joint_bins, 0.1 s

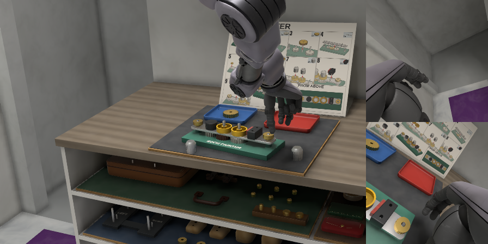R joints -42 49 99 -2 -31 72, 278 -547 98, 0 0 -100, 87 -49 0, 51, tips 15 14 124, 23 80 126, 5 81 125, -11 40 66, -27 38 59. L joints 22 23 85 23 -70 -2, 592 424 230, 0 0 -100, -100 0 0, 96, tips 15 12 123, 26 -105 124, 5 -106 125, -16 -106 122, -40 -102 103. Torso joints 623. Base. Camera -985 -478 599, 92 13 -36, 11 -99 -7

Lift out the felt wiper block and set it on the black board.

136 118 133 129 117 116 140 128 128 128 128 128 128 128 128 128 128 128 128 128 128 128 128 128 128 128 128 128 255 128 128 128 128 128 128 128 128 128 128 128 128 128 128 128 128 128 128 128
